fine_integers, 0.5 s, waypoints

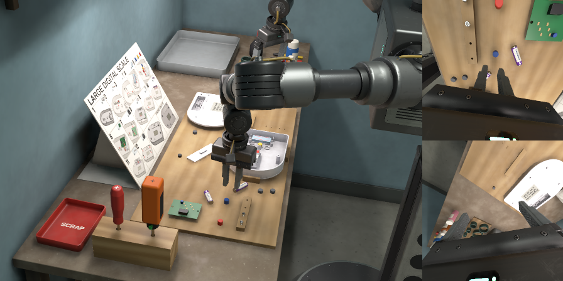R 450 -291 199, 11 -9 -99, 64 77 0, 110. L 466 251 63, 0 0 -100, 98 -18 0, 22. Base. Camera 311 1421 936, 16 -83 -53, -98 -21 5
44992,-29051,19885,10256,28295,-710,11000,46627,25101,6262,-24081,-20137,51,2232,0,0,0

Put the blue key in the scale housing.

44994,-29142,19870,10257,28295,-702,11000,46982,27208,4938,-24228,-19990,72,2232,-4,0,3
